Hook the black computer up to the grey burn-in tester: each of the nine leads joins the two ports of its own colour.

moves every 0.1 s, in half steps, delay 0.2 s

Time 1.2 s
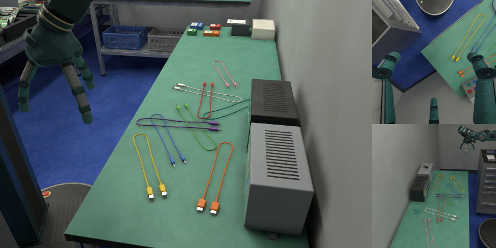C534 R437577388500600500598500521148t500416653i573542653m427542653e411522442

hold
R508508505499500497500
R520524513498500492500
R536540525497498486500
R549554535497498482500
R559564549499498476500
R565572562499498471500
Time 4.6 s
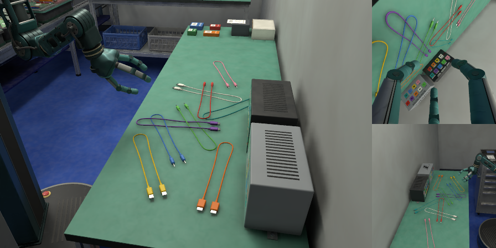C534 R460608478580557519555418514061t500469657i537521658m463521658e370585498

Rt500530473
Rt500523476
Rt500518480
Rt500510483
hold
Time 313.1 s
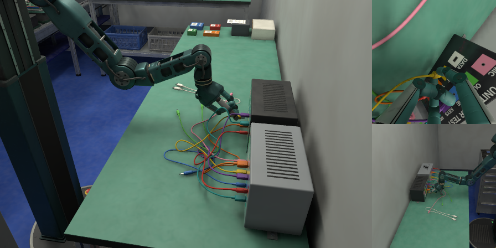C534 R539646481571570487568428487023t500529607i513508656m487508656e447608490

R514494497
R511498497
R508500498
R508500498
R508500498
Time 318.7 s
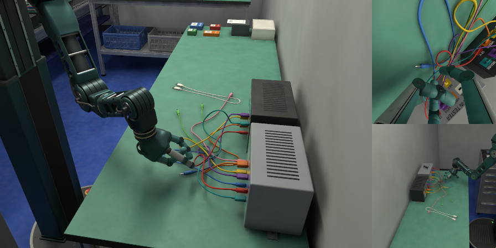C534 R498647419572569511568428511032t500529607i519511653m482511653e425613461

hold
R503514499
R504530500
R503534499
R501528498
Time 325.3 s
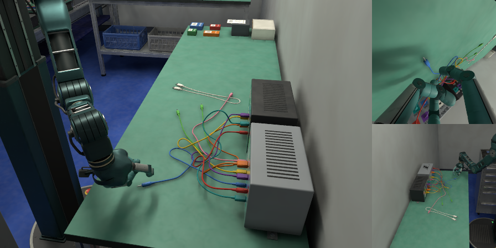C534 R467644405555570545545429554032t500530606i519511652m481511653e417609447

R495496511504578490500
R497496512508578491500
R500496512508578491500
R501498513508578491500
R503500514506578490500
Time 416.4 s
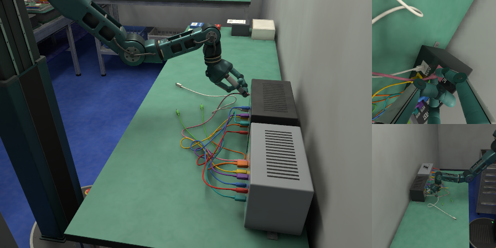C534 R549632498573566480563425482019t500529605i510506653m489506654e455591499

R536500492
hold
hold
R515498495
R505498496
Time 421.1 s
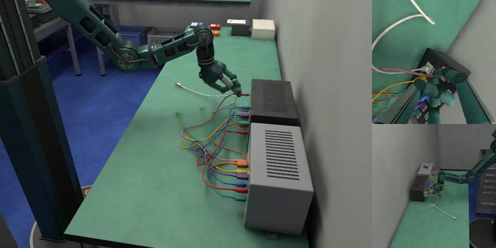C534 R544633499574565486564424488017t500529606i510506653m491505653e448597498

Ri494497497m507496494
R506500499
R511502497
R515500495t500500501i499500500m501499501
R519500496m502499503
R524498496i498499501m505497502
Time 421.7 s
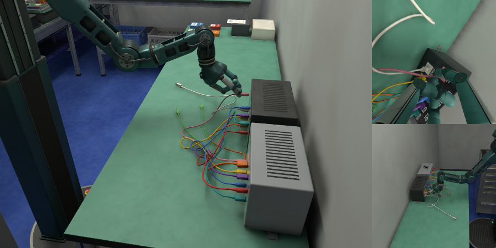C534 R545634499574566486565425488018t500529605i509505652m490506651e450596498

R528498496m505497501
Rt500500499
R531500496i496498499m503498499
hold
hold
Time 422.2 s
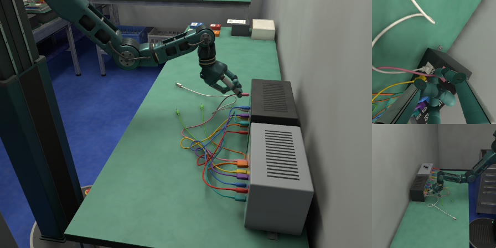C534 R545634498573567486566425488017t500529605i510506654m492505654e451595498

R535498494
R540498492
hold
R540496492t500500501i498499498m499501498
Ri497499497m498501497
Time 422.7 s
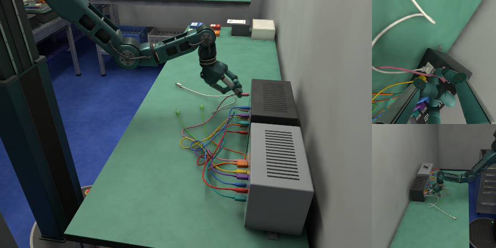C534 R545634498573567486566426488017t500529605i510506654m492505653e451594498

Ri497498496m497501497
Rt500500499i496498497
Ri496498499m501499502
Ri496498502m507496501
R517496496
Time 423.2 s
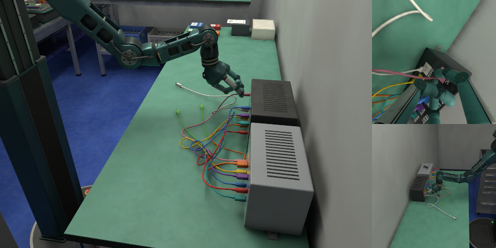C534 R547634498573567486566425488018t500529605i509505650m489506650e452594498

R507498500
R500502500
R493502503
R493502503t500500501i500500498m502499499
Ri500500497
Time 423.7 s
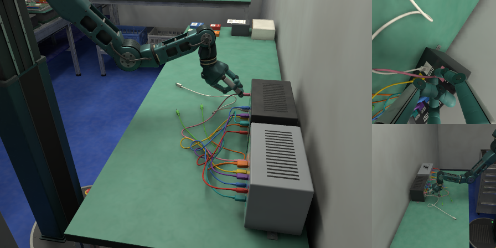C534 R545633498574565486564424488017t500529605i509505654m490506653e450596498

Rt500500501i501501497m504498497
Rt500500499i500500497m506497496
Ri509505500m496503499
R500500500i509505501m490506499
Ri508505502m490506499
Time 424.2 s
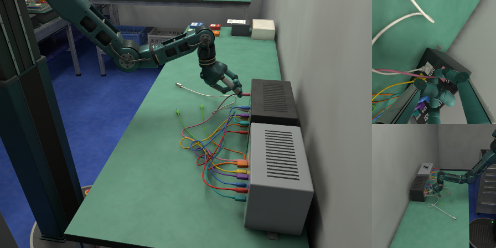C534 R545634498574566486564425488019t500529605i511506650m490506652e449596498

Rt500500501m491505501
Rm497502501
Rt500500501m500500501
Rt500500501m502499500
hold
hold
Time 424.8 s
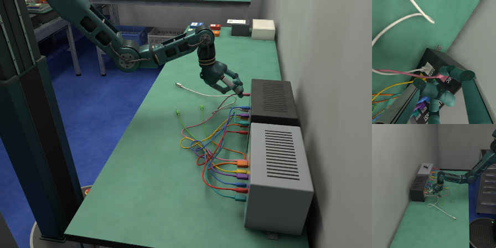C534 R545634499574566486564425488032t500529606i519511652m481511652e449596498

hold
R481488504
R462476507500498500500
R446472511500484496500
R439476514500466493500
R446486511498446492500
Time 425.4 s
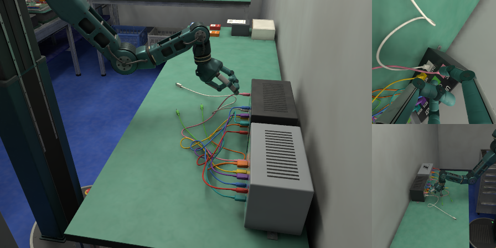C534 R538629500576565490564424491032t500529607i519511652m481511652e443601498

R460496508497428493500
R468502506495422497500
R472502506494420498500
R474504507494420498500
R476506508493420500500
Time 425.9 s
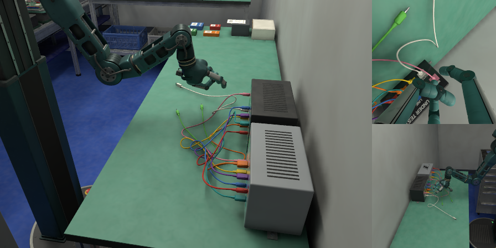C534 R526628504570561537552421532032t500529607i519511652m481511652e435606491

R475512510492420502500
R476516511491422504500
R478528512491422506500
R479540515491426511500
R479556515494442510500
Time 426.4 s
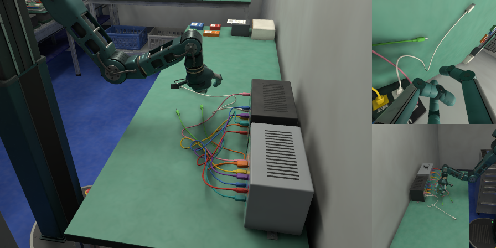C534 R519631507531566568520425563032t500529607i519511652m481511652e441602487

R480564513497462508500
R485556509498482503500
R492542505
R497524501
hold
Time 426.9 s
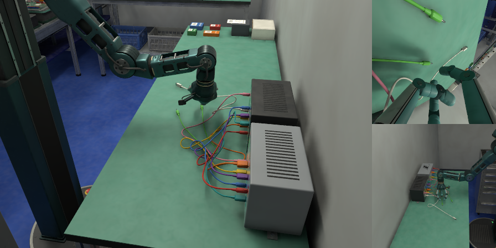C534 R513647511499569572499428569032t500529607i519511652m481511652e448597488

hold
hold
R498514499500504500500
R498528499500508500500
R500530500
R500528500
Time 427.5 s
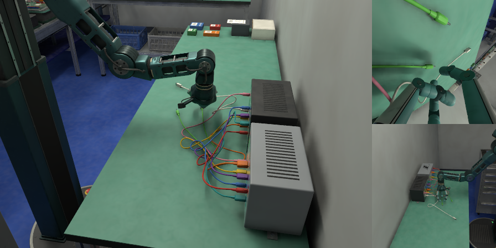C534 R513650511500569572501428569032t500529607i519511652m481511652e447598488

R500522500
R500514500
hold
hold
hold
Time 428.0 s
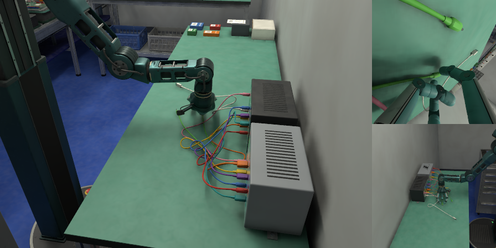C534 R513656511501569572502428569032t500529607i519511652m481511652e447598488

Ri488493499m512493499
hold
Ri487493498m513492498
Ri488493496m512493496
Ri484491493m517490492
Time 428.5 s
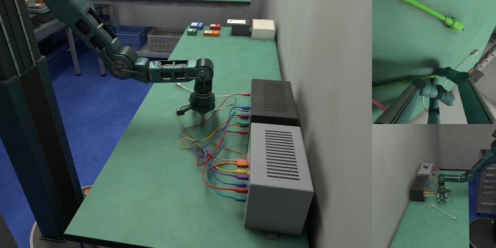C534 R513656511502569572502428569021t500529607i512507653m488507653e447598488

hold
hold
Rt500500499
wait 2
R500482500
R501458498500502500500
R508432491500508500500
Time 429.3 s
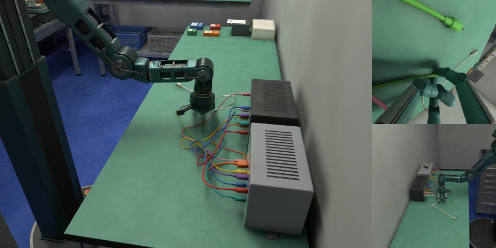C534 R513655510502569572502428569020t500529606i511506654m489506654e447598488

R511418483500516500500
R513426475502538497500
R515442472504556490500
R513460472506564490500
R513474475507566493500
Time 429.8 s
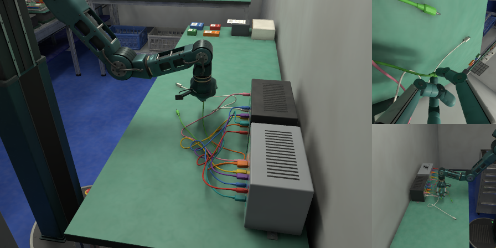C534 R516637506519569570515428567020t500529606i511506654m489506654e443601486

R514486478506566494500
R517492480505568496500
R519494481506568499500
R520496479507568500500
R522498481506566502500
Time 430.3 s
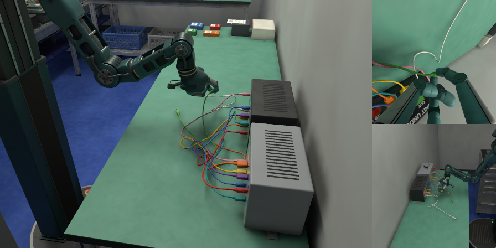C534 R521631500559564550544423547020t500529606i511506654m489506654e434606488

R523498482504566505500
R528498482504568505500
R532500480504566505500
R541502476503552507500
R550506477500534507500
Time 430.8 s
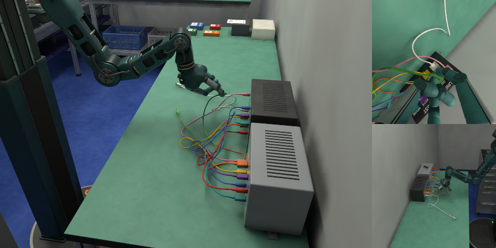C534 R529630492576564504564423503020t500529606i511506654m489506654e436605493

R548508480500518504500
R536506487501506503500
R518502495
R506500499
hold
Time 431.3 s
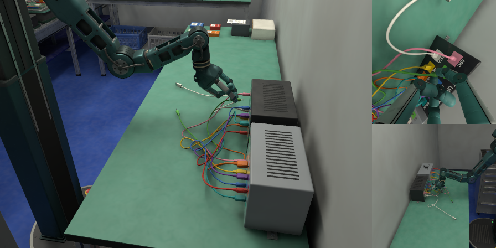C534 R540632487572568487567427488020t500529606i511506654m489506654e447598493

hold
R507498497502496508500
R512496496503494514500
R512496496501496510500
R509500496
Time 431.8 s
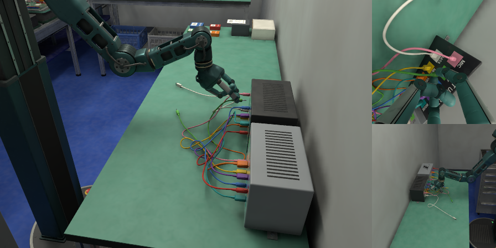C534 R541632487570571489570429489020t500529606i511506654m489506654e450596492

R508500498
R508498498
R510500499
R510500499
R507500500
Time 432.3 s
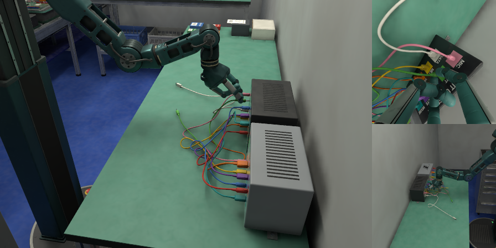C534 R544632486568573490572431489020t500529606i511506654m489506654e453593492

hold
hold
R510500499
R515500498
R521498497
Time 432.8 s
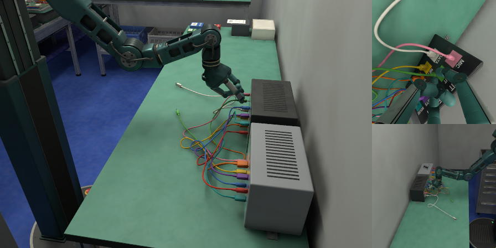C534 R544632486568573490572431489020t500529606i511506654m489506654e454593492

R521500497
R524500496
R527500495
R527500495t500500501
R521500497
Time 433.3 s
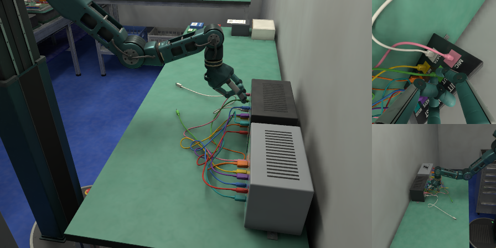C534 R546632486567573490572432489019t500529606i511506654m490506654e457590491

R510500499
R506500499
R506500499t500500499
Rt500500498
hold
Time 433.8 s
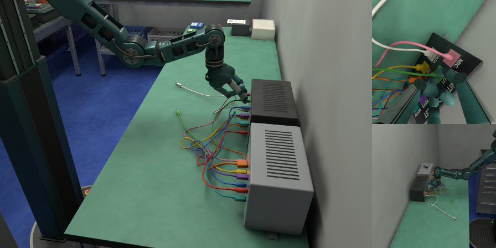C534 R547632485568573490572432489020t500529607i511506654m490506654e456590491

hold
Rt500500501i508505500m489506500
Rt500500502i511506500m490506499
Ri510506499m490506499
Ri507504500m493504500
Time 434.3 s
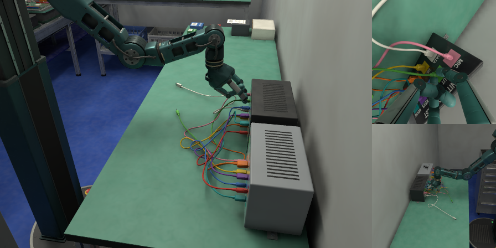C534 R548632485568572490572431489027t500529606i516509654m485509653e456590491

Ri500500499m499501500
Rm501499500
Ri497498499
hold
hold
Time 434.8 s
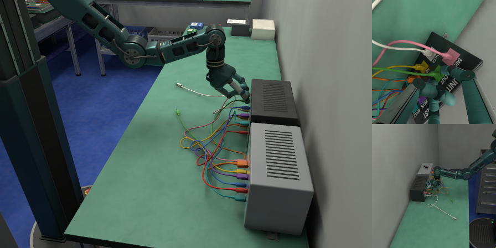C534 R548632485568573490572431489034t500530607i520512653m480512653e456590491

R481492504501500498500
R459484509500500493500
R435482513499490483500
R419482515498476477500
R419488513494454480500
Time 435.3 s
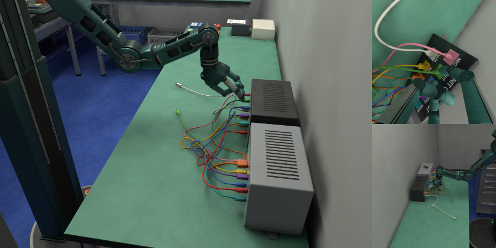C534 R540629487573568492568427491032t500529607i519511653m481511653e447598492

R429496512491434485500
R438502508489426491500
R444502507488424493500
R447504509488424493500
R449504510485424493500
